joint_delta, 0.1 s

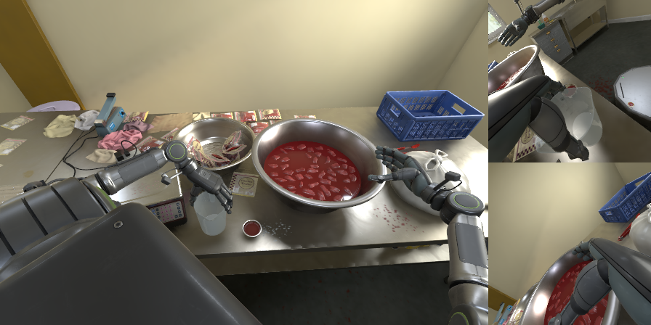R joints 50 0 44 82 -50 2, 818 92 302, -17 96 -21, 99 17 0, 114, tips 18 -24 140, 25 135 142, 5 136 143, -15 137 138, -33 133 115. L joints -8 55 102 88 -73 -56, 402 480 129, -10 -6 -99, -50 87 0, 114, tips 17 12 146, 25 -131 145, 5 -122 150, -15 -121 144, -33 -117 126. Torso joints 877. Camera 118 58 830, 54 48 -69, 66 -75 0

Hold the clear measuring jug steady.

R499500501500500501500t500499499i500500500m500500500r500500500l500500500 L502539535526507539491t501473504i499523506m500506501r500499499l499496498
